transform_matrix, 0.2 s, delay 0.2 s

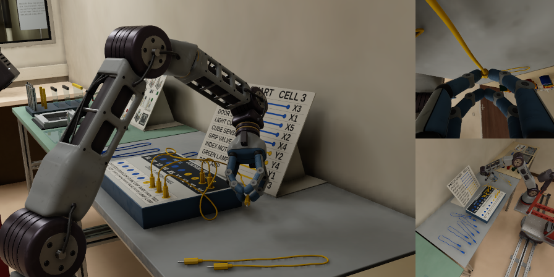R 788 49 88, -41 -61 -68, 79 -61 6, 8, tips 18 -11 147, 18 13 147, -18 4 146, -18 -7 146. Base. Camera 203 -1000 510, 42 88 -23, 90 -44 -6
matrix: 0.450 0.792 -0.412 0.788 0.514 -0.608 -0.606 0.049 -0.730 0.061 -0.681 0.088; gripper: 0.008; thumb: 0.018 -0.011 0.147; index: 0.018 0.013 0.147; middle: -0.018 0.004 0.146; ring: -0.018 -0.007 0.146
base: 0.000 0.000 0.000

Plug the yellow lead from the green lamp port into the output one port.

matrix: 0.658 0.696 -0.287 0.784 0.559 -0.707 -0.433 0.062 -0.504 0.124 -0.855 0.168; gripper: 0.000; thumb: 0.018 -0.004 0.144; index: 0.018 0.001 0.142; middle: -0.018 -0.006 0.142; ring: -0.018 0.003 0.142
